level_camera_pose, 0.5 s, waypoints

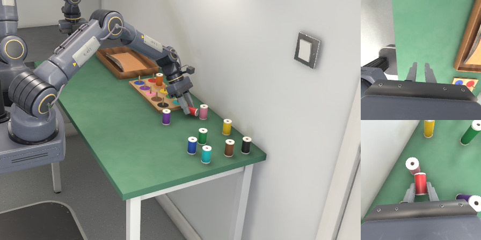R 84 810 1565, 46 85 -28, -51 0 -86, 29. L -417 685 1846, 0 100 0, 88 0 48, 20. Base. Camera 1617, 3 48 88, 100 -6 0
R521702641546585472449500414029 L396671712500600500588500548020 B500500500

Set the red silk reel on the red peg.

R512677647552582477488480403023
